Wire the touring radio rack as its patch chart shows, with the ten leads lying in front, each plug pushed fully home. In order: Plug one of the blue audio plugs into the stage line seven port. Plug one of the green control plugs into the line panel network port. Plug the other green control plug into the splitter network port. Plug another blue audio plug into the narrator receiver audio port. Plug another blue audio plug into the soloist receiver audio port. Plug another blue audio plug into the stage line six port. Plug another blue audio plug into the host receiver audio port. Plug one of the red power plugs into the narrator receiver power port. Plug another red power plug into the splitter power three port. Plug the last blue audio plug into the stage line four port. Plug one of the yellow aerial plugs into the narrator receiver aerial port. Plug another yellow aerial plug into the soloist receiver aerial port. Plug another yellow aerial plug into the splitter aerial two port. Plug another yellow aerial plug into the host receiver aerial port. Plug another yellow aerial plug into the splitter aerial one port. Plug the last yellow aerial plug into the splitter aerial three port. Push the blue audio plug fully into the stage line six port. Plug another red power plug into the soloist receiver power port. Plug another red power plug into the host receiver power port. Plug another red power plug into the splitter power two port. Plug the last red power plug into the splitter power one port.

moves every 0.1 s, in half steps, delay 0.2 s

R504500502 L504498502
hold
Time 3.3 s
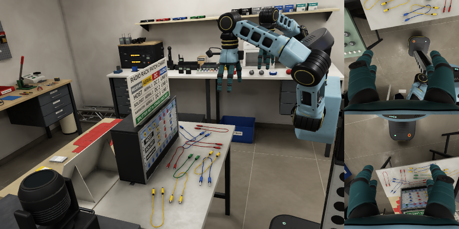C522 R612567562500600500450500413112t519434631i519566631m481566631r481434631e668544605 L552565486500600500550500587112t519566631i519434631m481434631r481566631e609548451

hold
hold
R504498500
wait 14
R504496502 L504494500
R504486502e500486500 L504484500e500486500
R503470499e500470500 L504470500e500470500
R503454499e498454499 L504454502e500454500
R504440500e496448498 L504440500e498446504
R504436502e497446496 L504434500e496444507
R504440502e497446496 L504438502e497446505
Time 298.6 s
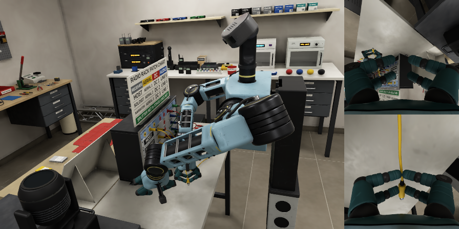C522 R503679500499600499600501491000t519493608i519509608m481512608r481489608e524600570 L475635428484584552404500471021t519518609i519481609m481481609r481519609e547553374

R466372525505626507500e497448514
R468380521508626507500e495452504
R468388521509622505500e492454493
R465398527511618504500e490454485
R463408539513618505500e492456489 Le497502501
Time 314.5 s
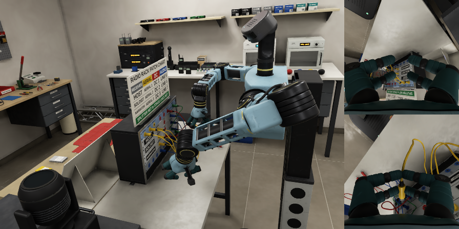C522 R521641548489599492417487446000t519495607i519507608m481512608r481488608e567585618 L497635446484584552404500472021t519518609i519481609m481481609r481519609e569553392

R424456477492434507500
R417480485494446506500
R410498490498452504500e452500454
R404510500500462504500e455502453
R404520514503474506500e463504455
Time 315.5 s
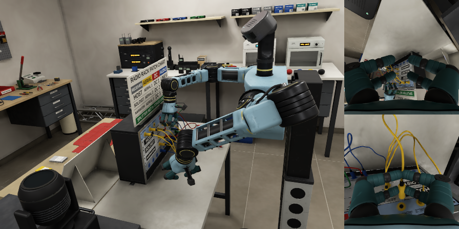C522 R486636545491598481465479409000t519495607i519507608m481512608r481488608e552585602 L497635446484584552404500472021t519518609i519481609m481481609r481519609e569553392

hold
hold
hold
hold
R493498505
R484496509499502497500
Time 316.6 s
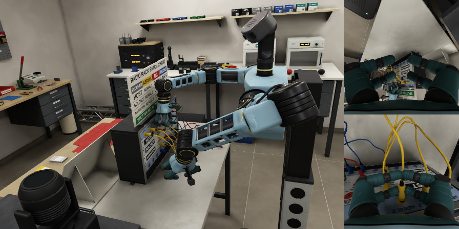C522 R480636548492598481464479409000t519495607i519507608m481512608r481488608e550585599 L497635446484584552404500472021t519518609i519481609m481481609r481519609e569553392

R490500506
R487498507
R484498509
R483498511
R480500512
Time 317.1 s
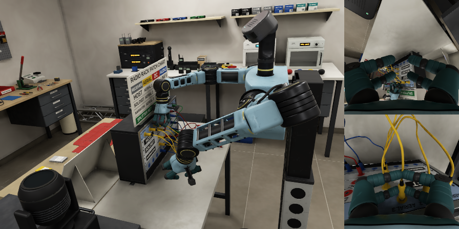C522 R478637549492598481464479409000t519495607i519507608m481512608r481488608e549585597 L498634446484584552404499472021t519518609i519481609m481481609r481519609e569553392

hold
hold
R489500508
hold
hold
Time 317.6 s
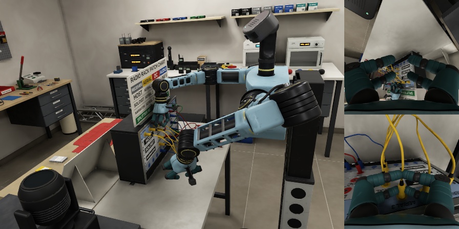C522 R477636549491598481464479409000t519495607i519507608m481512608r481488608e548585596 L498634446484584552404499472021t519518609i519481609m481481609r481519609e569553392

R495500504
R504500502499500502500
R506500501
R507500499
R506498501500500500500
hold
R504498500
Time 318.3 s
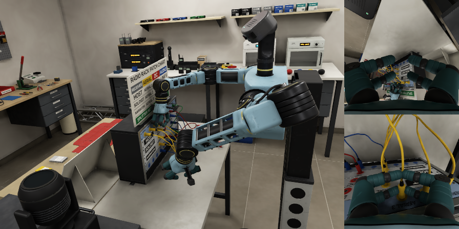C522 R477637549490598481464479409000t519495607i519507608m481512608r481488608e549585598 L497635446484584552404500472021t519518609i519481609m481481609r481519609e569553392

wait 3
Rt500506496i500490492r500511492
Rt500502498i500494495m500493495r500507495
Rt500494501i500504499m500500499r500500499
Rt500488502i500511501m500505501r500494501
Rt500488502i500512501m500506501r500494501
Rt500491501m500505501r500494501
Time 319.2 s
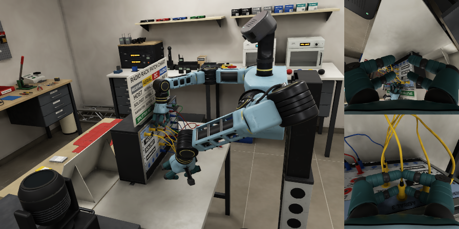C522 R477637549490598481464479409005t519489608i519510608m481514608r481486608e549585598 L497635446484584552404500472021t519518609i519481609m481481609r481519609e569553392

Rt500497500i500504501r500497501
Rm500501500r500499500
R504498502
R506490501
R512480502
R521466503501500498500e502480508
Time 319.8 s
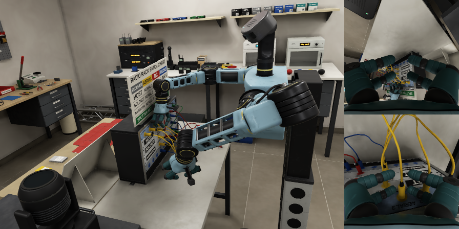C522 R477637549490598481464479409021t519481609i519519609m481518609r481482609e549585598 L497635446484584552404500472021t519518609i519481609m481481609r481519609e569553392

R533458502505500498500e508472514
R554456509512502500500e519468528
R576462516516506504500e535472549
R598476533521510511500e554472568
R609494543523512520500e565480574
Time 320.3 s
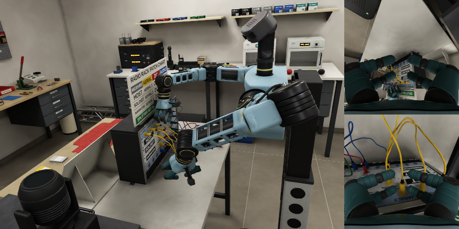C522 R483629550490598486464483408021t519482609i519519609m481518609r481482609e553580603 L497635446484584552404500472021t519518609i519481609m481481609r481519609e569553392

R597514544524512522500
R574532536523514524500
R554564527528516531500
R543594521534518539500
R539610517537520545500
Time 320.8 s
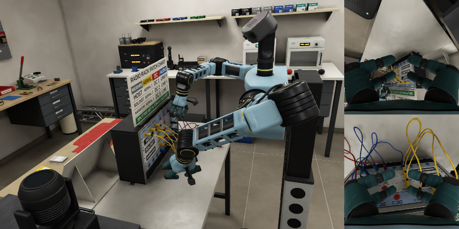C522 R502631558474596504457492410021t519482609i519519609m481518609r481482609e564578616 L497634447484584552404500472021t519518609i519481609m481481609r481519609e569553392

R536610513537520545500
R522604514531514540500i500499500
R504598518522508530500e476548473
R488598523515504522500
R478596524511502517500
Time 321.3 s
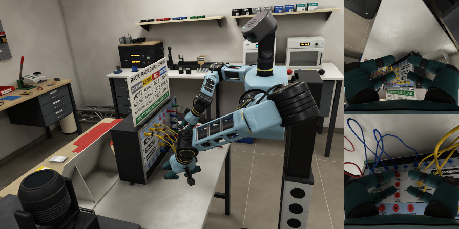C522 R507653562449580532447500415021t519482609i519518609m481518609r481482609e561588613 L497635446484584552404500472021t519518609i519481609m481481609r481519609e569553392

R479584523508500514500
R484564516506500510500
R492542511
R495524509503500504500
R497512505
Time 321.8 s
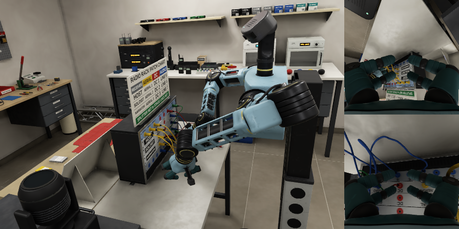C522 R503670567441571538445500416020t519482609i519518609m481518609r481482609e559597609 L497635446484584552404500472021t519518609i519481609m481481609r481519609e569553392

R500506504
hold
hold
hold
hold
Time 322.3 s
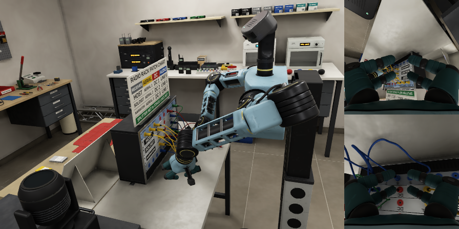C522 R502673567441570539445500416020t519482609i519518609m481518609r481482609e559598609 L497635446484584552404500472021t519518609i519481609m481481609r481519609e569553392

hold
hold
hold
R494506515
R484514530
R475524546500498500500e509496512
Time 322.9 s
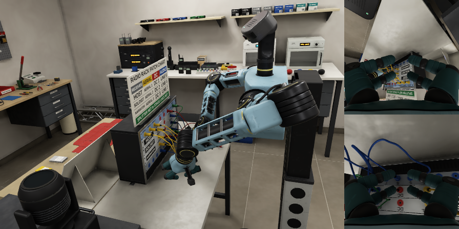C522 R502673568441570539445500416020t519482609i519518609m481518609r481482609e560598609 L497635446484584552404500472021t519518609i519481609m481481609r481519609e569553392

R470526554e511496513
R471524553e511496513
R476520544
R483518532
R486518522
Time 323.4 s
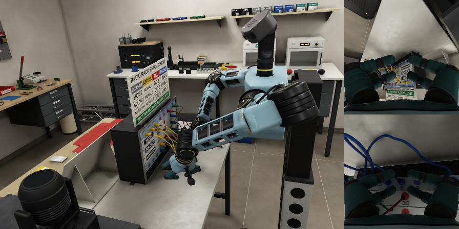C522 R496678578440570539446500416020t519482609i519518609m481518609r481482609e562598611 L497635446484584552404500472021t519518609i519481609m481481609r481519609e569553392

R487518516
R487518511
R487516511
R487514511
R493510510
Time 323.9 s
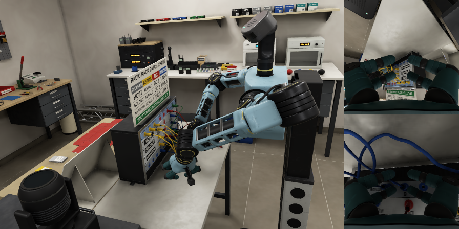C522 R492682581441571539446500416020t519482609i519518609m481518609r481482609e562599611 L497635446484584552404500472021t519518609i519481609m481481609r481519609e569553392

hold
Rr500501500
Rt500501500
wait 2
R501500498
Rr500499500
R499498497
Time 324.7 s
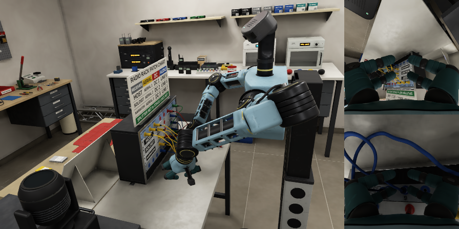C522 R491684582440571539446500416019t519482609i519518609m481518609r481482609e562600611 L497635446484584552404500472021t519518609i519481609m481481609r481519609e569553392

R501498498
hold
Rt500499500
hold
hold
Rt500505500i500495500m500495500r500505500
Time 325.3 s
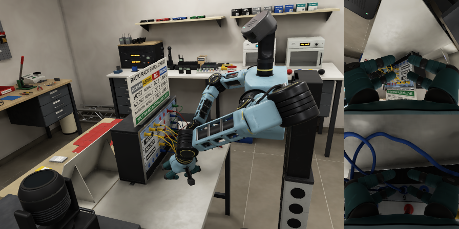C522 R491683582440571538446500416020t519482609i519518609m481518609r481481609e561600610 L497635446484584552404500472021t519518609i519481609m481481609r481519609e569553392

hold
Rt500505500i500495500m500495500r500505500
Rt500505500i500495500m500495500r500505500
Rt500505500i500495500m500495500r500505500
Rt500505500i500495500m500495500r500505500
Rt500505500i500495500m500495500r500501500
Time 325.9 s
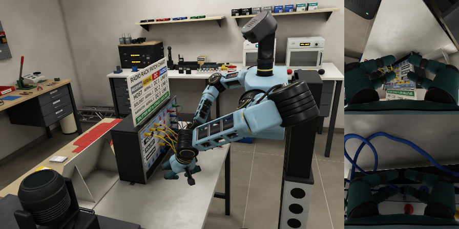C522 R491684582440571538446500416005t519489609i519511609m481511609r481488609e561600610 L497635446484584552404500472021t519518609i519481609m481481609r481519609e569553392

Rt500505500i500495500m500497500
Rt500505500i500495500m500500499r500500499
Rt500505500i500495500r500500499
Rt500506499i500494499
Rt500504496i500494495m500495497r500505497
Rt500508492i500487488m500487492r500513491
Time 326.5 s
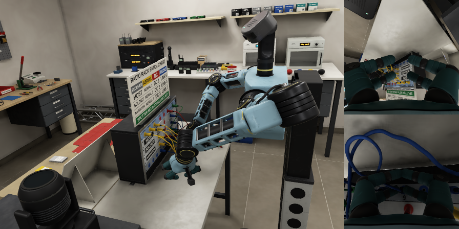C522 R491684582440570538446500416000t519495611i519507612m481510609r481488609e561600610 L497635446484584552404500472021t519518609i519481609m481481609r481519609e569553392

Rt500512487i500481480m500482485r500518485
R501500503t500513487i500481480m500481483r500519483
R498500504t500512489i500481481r500518484
R495500504
R493498505m500481483
R490498506r500517485
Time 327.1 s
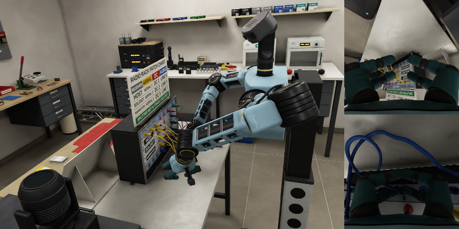C522 R491684582440571538447500415000t519496609i519505610m481509609r481491608e561600610 L497635446484584552404500472021t519518609i519481609m481481609r481519609e569553392

R489496508
R487496507m500482484
hold
hold
R489496508
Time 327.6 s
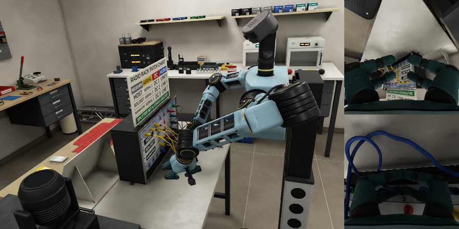C522 R490684582440570538447500415000t519496609i519505610m481508608r481492608e561601610 L498634446484584552404499472021t519518609i519481609m481481609r481519609e569553392

hold
hold
R494496506
R501496503
R504496502
R506496501
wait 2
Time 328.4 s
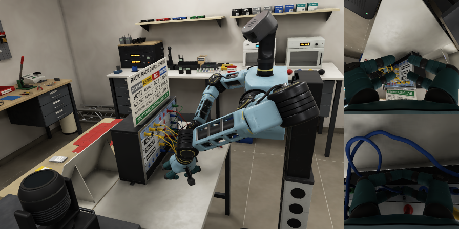C522 R490684582440570538447500415000t519496609i519505610m481508609r481492608e561601610 L497635446484584552404500472021t519518609i519481609m481481609r481519609e569553392

R504496500
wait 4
R505496498
hold
hold
Ri500482482r500516485
Rt500506493i500488487m500487488r500511489
Rt500496499i500501496m500499496r500500497
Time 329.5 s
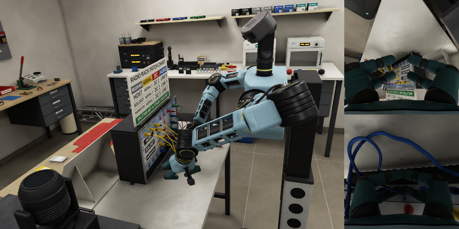C522 R491684582441571538446500416000t519496609i519505610m481508609r481492608e562600610 L497635446484584552404500472021t519518609i519481609m481481609r481519609e569553392

Rt500488500i500511499m500507499r500492500
Rt500488501i500512501m500509500r500491501
R504496500m500509500r500491501
Rm500504501r500496501
Rr500499500
R502498501
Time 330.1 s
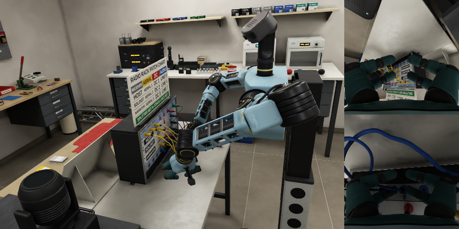C522 R491683581440570538446500416017t519483609i519516609m481517609r481483609e562600610 L497635446484584552404500472021t519518609i519481609m481481609r481519609e569553392

R509490496
R516482491e500486504
R521476486
R523472483
R529470472
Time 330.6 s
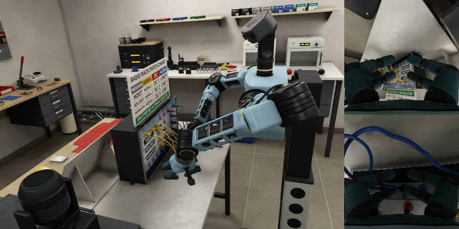C522 R493682580440571538446500416019t519483609i519517609m481517609r481482609e562599611 L497635446484584552404500472021t519518609i519481609m481481609r481519609e569553392

R533468461
R538466450
R541464445
R548460449497502496500
R552458455495502493500e493486496
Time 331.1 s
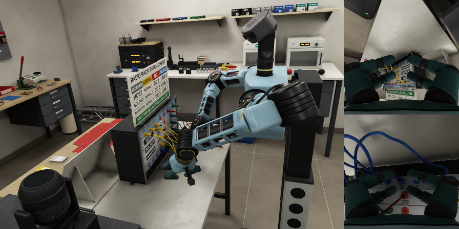C522 R499675573440571538446500416019t519483609i519517609m481517609r481482609e561597611 L497635446484584552404500472021t519518609i519481609m481481609r481519609e569553392

R549460468493502492500e497482501
R544466478495502493500
R529478488497502494500
hold
hold
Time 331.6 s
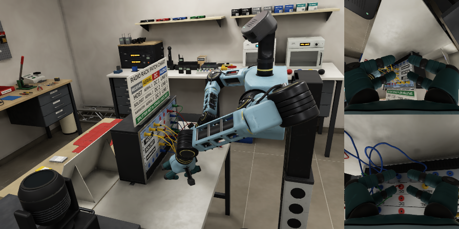C522 R509667565444574536445500416019t519483609i519517609m481517609r481482609e561594611 L497635446484584552404500472021t519518609i519481609m481481609r481519609e569553392

hold
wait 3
R502502501
hold
R501502503
hold
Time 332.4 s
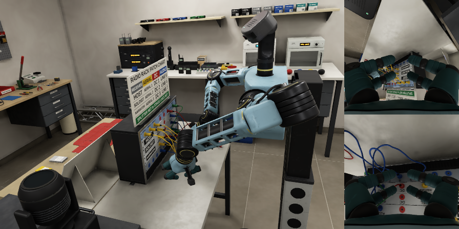C522 R510667564445575536445500417019t519483609i519517609m481517609r481482609e561595611 L497635446484584552404500472021t519518609i519481609m481481609r481519609e569553392

hold
hold
R517488498496502495500
R533474493492506489500
R556460489487512482500
R568454487481522476500
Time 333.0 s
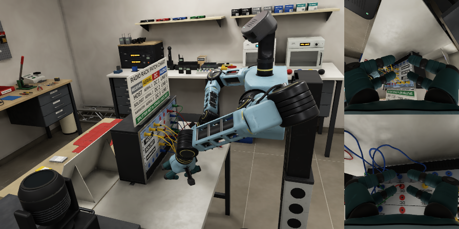C522 R511666564446576536444500417019t519483609i519517609m481517609r481482609e561594612 L497635446484584552404500472021t519518609i519481609m481481609r481519609e569553392

R575460488477546476500
R573474492473570474500e501508498
R572486494469594477500
R569490494464606478500
R570492497461614483500
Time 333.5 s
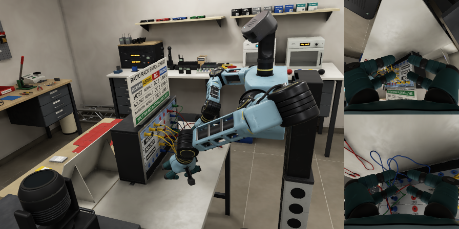C522 R525659562470589535422499437019t519483609i519517609m481517609r481482609e563594614 L497635446484584552404500472021t519518609i519481609m481481609r481519609e569553392

R566496504462618491500
R556506514468620496500e561526538
R545518527474622502500e569520540
R538524534479622505500e578514540
R535526540484622509500e587510541
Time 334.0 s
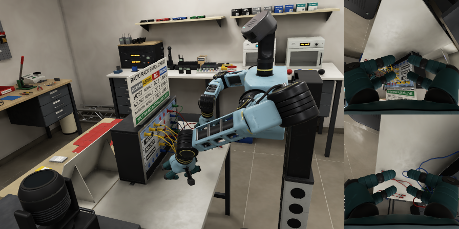C522 R539658562502598519401499517019t519483609i519517609m481517609r481482609e574600620 L497635446484584552404500472021t519518609i519481609m481481609r481519609e569553392

R536526542486622513500
R538528548488622514500
R540530552492622514500
R543534555495622513500
R544540561498622508500
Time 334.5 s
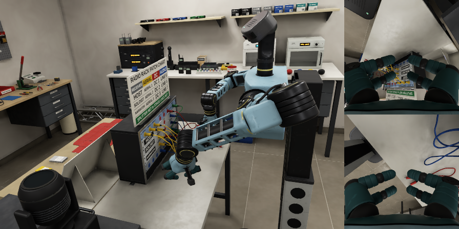C522 R546664570504600503453500588019t519483609i519517609m481517609r481482609e595602628 L497635446484584552404500472021t519518609i519481609m481481609r481519609e569553392

R544546565500620504500
R543546564502612501500
R540542556502600501500
R533532543500578500500
R527524530500556500500
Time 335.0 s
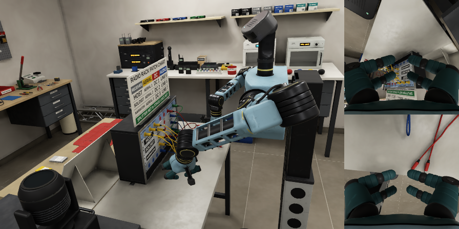C522 R555673583500600500539500592019t519483609i519517609m481517609r481482609e613598631 L497635447484584552404500472021t519518609i519481609m481481609r481519609e569553392

R517516518500536500500e528506495
R513510514500526500500e533522490
R510506510500518500500e532528488
R509504509e524522490
hold
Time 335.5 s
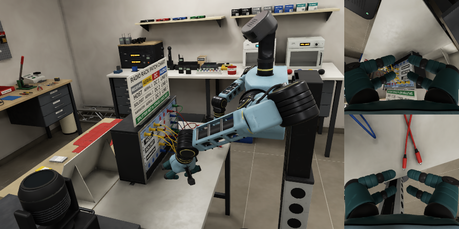C522 R559678589500600499569500572019t519483609i519517609m481517609r481482609e620600629 L497635447484584552404500472021t519518609i519481609m481481609r481519609e569553392

hold
hold
hold
hold
hold
R501500498
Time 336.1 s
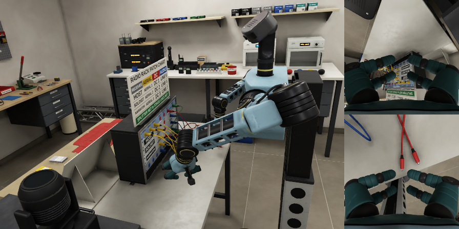C522 R560678590500600500571500570019t519483609i519517609m481517609r481482609e622601629 L497635447484584552404500472021t519518609i519481609m481481609r481519609e569553392

R499500497
hold
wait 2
R497516505502500501500
R491538513504500502500
R483564523505502503500
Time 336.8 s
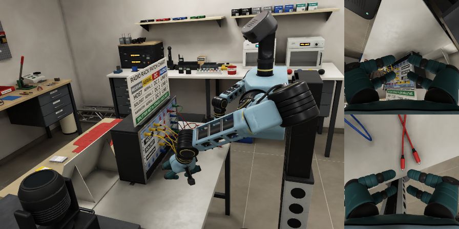C522 R559679590500600500571500570019t519483609i519517609m481517609r481482609e622602629 L497635446484584552404500472021t519518609i519481609m481481609r481519609e569553392

R478580527504500505500
R483578523504500505500
R490564515
R496542507
R501526503
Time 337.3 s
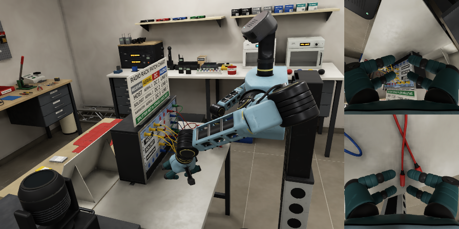C522 R555694594498600502571500570019t519483609i519517609m481517609r481482609e619610626 L497635447484584552404500472021t519518609i519481609m481481609r481519609e569553392

R500514500
R500510500
R501508498
R503508499
hold
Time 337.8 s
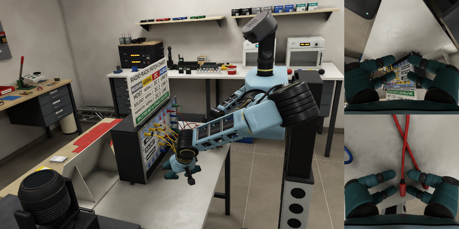C522 R555698595498600503571500570019t519483609i519517609m481517609r481483609e619612625 L497635446484584552404500472021t519518609i519481609m481481609r481519609e569553392

Rr500500501
hold
hold
Rt500505500i500495500m500496501r500504501
hold
Rt500505500i500495500m500496501r500504501
